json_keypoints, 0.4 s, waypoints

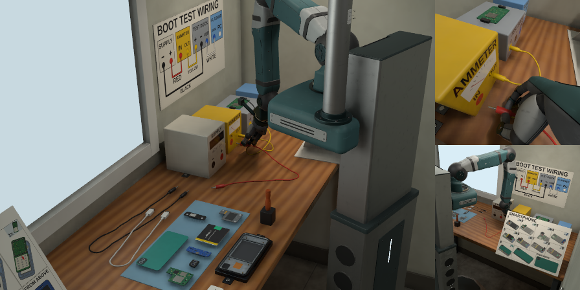R 487 -83 850, 30 50 -81, 27 -86 -43, 1, tips 18 34 106, 20 55 108, 6 45 62. Base. Camera -764 1199 1755, 66 -61 -45, -69 -72 -4
{"arm": {"points": [451.0, -143.5, 946.8, 484.1, -74.1, 854.2, 489.9, -92.0, 845.1], "thumb": [17.5, 34.3, 106.5], "index": [19.9, 55.1, 108.2], "middle": [6.2, 45.3, 62.0]}, "base": [0.0, 0.0, 0.000]}

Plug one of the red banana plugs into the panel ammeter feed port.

{"arm": {"points": [444.8, -137.8, 936.2, 495.7, -69.8, 850.8, 499.8, -87.5, 841.7], "thumb": [18.5, 43.2, 101.7], "index": [20.3, 46.5, 103.1], "middle": [6.2, 45.3, 61.9]}, "base": [0.2, 0.0, 0.001]}
